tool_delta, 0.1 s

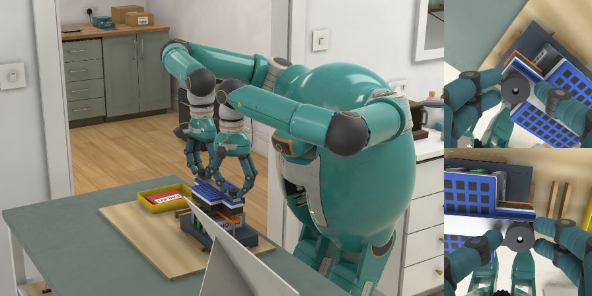R -52 623 1646, 1 100 0, -62 0 78, 28, tips 0 -23 145, 12 22 146, -12 22 146. L 24 621 1514, 1 100 0, -91 1 40, 30, tips 0 24 146, 12 -23 147, -12 -23 147. Base. Camera 797, 0 32 95, 100 0 0

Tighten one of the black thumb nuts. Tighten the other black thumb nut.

R499500500500500455514t500494500i500507500m500506500 L501501500500499455512t500506500i500494500m500495500
